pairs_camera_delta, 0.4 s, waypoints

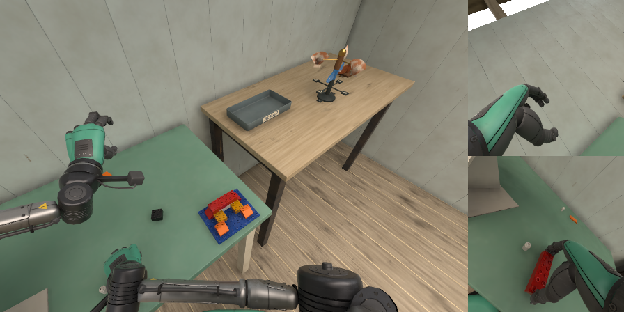R -265 312 523, 1 68 73, -74 -48 46, 89, tips 15 -4 124, 24 100 125, 6 100 125, -10 41 58, -21 40 53. L -327 -53 536, -21 -18 96, 15 96 22, 54, tips 15 -12 124, 23 -81 125, 6 -81 125, -10 -40 66, -21 -39 60. Base. Head 0 43. Camera 621, 0 -68 -73

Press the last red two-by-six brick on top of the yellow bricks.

R: position x=+20 y=-44 z=-24 rotation rx=+0.0 ry=-4.2 rz=-4.4 grip=-15 thumb thumb_x=+2 thumb_y=+52 thumb_z=-6 index index_x=-2 index_y=-27 index_z=+1 middle middle_x=+0 middle_y=-24 middle_z=-2 ring ring_x=-1 ring_y=+2 ring_z=-2 little little_x=+0 little_y=+2 little_z=-2 | L: position x=+0 y=+0 z=+0 thumb thumb_x=+0 thumb_y=+0 thumb_z=+0 index index_x=+0 index_y=+0 index_z=+1 middle middle_x=+0 middle_y=-1 middle_z=+0 ring ring_x=+0 ring_y=+0 ring_z=-1 little little_x=+0 little_y=+0 little_z=+0 | base forward=+0 left=+0 turn_left=+0.0 | head pan=-0.1 tilt=-0.1
